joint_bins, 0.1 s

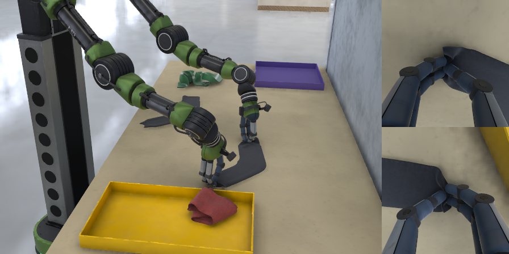R joints 13 43 38 41 -80 87, 704 -298 818, 1 0 -100, -30 -95 0, 0, tips 0 -7 145, 12 8 147, -12 8 147. L joints -13 43 38 30 -51 129, 729 28 818, 1 0 -100, 64 -77 1, 0, tips 0 7 146, 12 -7 148, -12 -7 148. Torso joints 638. Base. Camera 1097 -1425 1571, -35 83 -43, 92 38 0

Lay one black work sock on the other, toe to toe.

128 128 127 128 128 128 1 128 129 128 128 126 128 128 127 128 128 128 128 128 128 128 0 128 126 126 128 128 127 128 129 127 128 128 128 128
